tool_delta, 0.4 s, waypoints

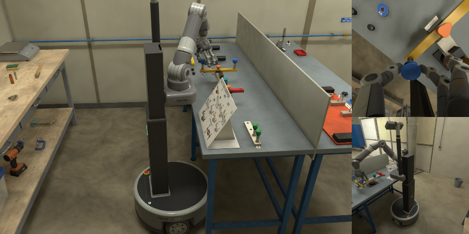R 202 876 2324, 1 100 -2, 70 -2 -71, 38, tips 0 -31 175, 30 95 176, 0 31 178, -30 95 176. Base. Camera 1078, -1 51 86, 100 1 0

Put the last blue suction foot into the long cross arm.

R500500500500500500519t500489500i500518490m500509500r500520489 B500500500
